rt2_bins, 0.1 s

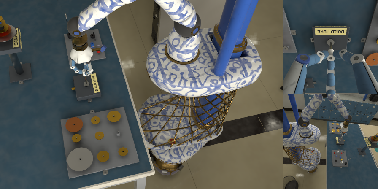R 510 16 926, 1 0 -100, 49 87 1, 13, tips 0 -14 146, 12 7 146, -13 7 147. Base. Camera 525 939 2028, -17 -55 -82, -97 25 3

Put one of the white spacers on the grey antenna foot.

0 128 128 122 128 128 128 255 128 128 128 128 128 128 128 128 128 128 128 128
